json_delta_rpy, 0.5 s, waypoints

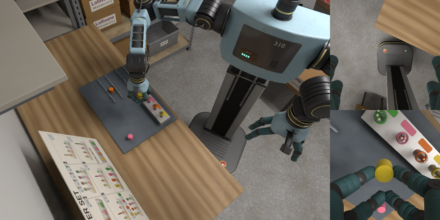R 359 -384 130, 0 -2 -100, -32 95 -2, 16, tips 19 -17 130, 19 15 131, -19 6 130, -19 -5 130. L 434 126 371, 0 0 -100, 0 -100 0, 112, tips 19 66 131, 19 -66 131, -19 -66 131, -19 66 131. Base. Camera 830 -38 965, -48 -22 -85, -48 88 4

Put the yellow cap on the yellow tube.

{"right": {"position": {"x": -15.2, "y": 121.2, "z": -7.3}, "rotation": {"roll": 1.1, "pitch": 0.3, "yaw": 6.8}, "grip": 0.01, "thumb": {"thumb_x": 0.0, "thumb_y": 11.8, "thumb_z": -4.3}, "index": {"index_x": 0.0, "index_y": -19.1, "index_z": -8.7}, "middle": {"middle_x": 0.0, "middle_y": -17.8, "middle_z": -9.8}, "ring": {"ring_x": 0.0, "ring_y": 16.5, "ring_z": -9.6}}, "left": {"position": {"x": 0.1, "y": 0.6, "z": -0.1}, "rotation": {"roll": 0.1, "pitch": -0.1, "yaw": 0.0}}, "base": {"forward": 0.2, "left": 0.3, "turn_left": 0.0}}
